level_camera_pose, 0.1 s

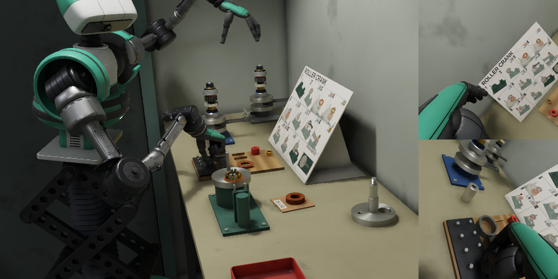R -48 629 1636, 2 100 2, 64 -3 77, 0, tips 15 37 124, 16 54 125, 6 44 72, -10 40 64, -21 39 57. L 82 276 1860, 0 100 -1, -99 0 11, 96, tips 15 12 123, 21 -106 124, 4 -106 125, -13 -107 122, -28 -104 102. Base. Camera 660, -3 32 95, 100 8 0
R488657659502600502564497577000t500500500i500500500m500500500r500500500l500500500 L521569715500600499401500511096t500500500i500500500m500500500r500500500l500500500 B500500500

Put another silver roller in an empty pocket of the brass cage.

R488656659t501508498i501493498m500500497r500500497l501501497
